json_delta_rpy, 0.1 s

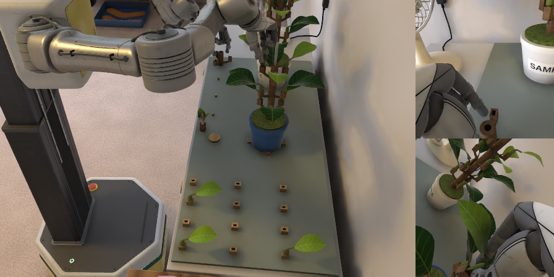R 643 -44 323, 21 -13 -97, 52 85 0, 0, tips 16 37 134, 18 59 135, 7 49 67, -11 47 60. L 521 397 73, 19 -42 -89, -91 -42 0, 23, tips 14 -23 134, 16 -78 135, 7 -47 80, -11 -44 71. Base. Camera 509 -1104 998, -2 73 -68, 100 2 -1

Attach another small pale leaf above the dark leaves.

{"right": {"position": {"x": 0.0, "y": 0.2, "z": -2.3}}}
